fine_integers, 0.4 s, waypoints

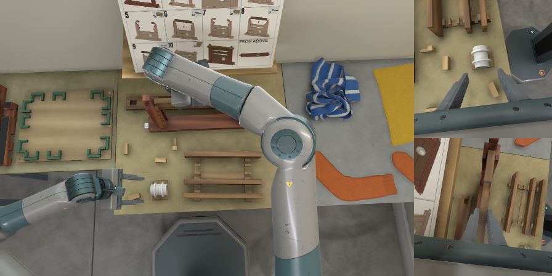R 683 -45 276, 2 -35 -94, -100 0 -2, 18. L 415 192 86, 0 -42 -91, -100 1 0, 71. Base. Camera 363 -50 1110, 23 -1 -97, -4 -100 0
68349,-4528,27588,20326,-20386,3809,1750,41526,19227,8645,19711,-19863,4399,7061,0,0,0

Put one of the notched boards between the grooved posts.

68296,-4546,14176,20374,-20513,4054,0,41523,19212,8655,19714,-19869,4395,7061,-12,2,1
